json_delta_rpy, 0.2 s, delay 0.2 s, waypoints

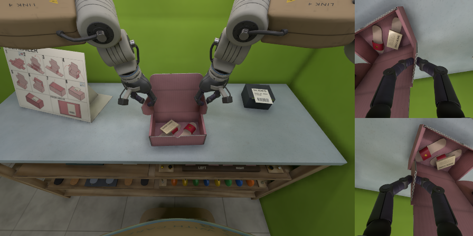R 488 -100 156, 21 12 -97, -33 94 4, 0, tips 0 -9 146, 0 5 145. L 484 112 156, 23 -11 -97, 31 95 -4, 0, tips 0 9 146, 0 -6 146. Base. Head 0 50. Camera 100 0 532, 64 0 -77, 0 -100 0

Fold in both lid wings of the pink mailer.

{"right": {"position": {"x": -4.4, "y": 13.2, "z": -1.3}, "rotation": {"roll": 3.3, "pitch": 1.4, "yaw": -13.5}, "thumb": {"thumb_x": 0.0, "thumb_y": 10.6, "thumb_z": -4.4}, "index": {"index_x": 0.0, "index_y": -12.4, "index_z": -6.3}}, "left": {"position": {"x": -3.6, "y": -14.2, "z": -1.3}, "rotation": {"roll": -3.3, "pitch": 2.0, "yaw": 13.4}, "thumb": {"thumb_x": 0.0, "thumb_y": -11.3, "thumb_z": -5.2}, "index": {"index_x": 0.0, "index_y": 13.5, "index_z": -6.1}}, "base": {"forward": 0.0, "left": -0.1, "turn_left": 0.0}}
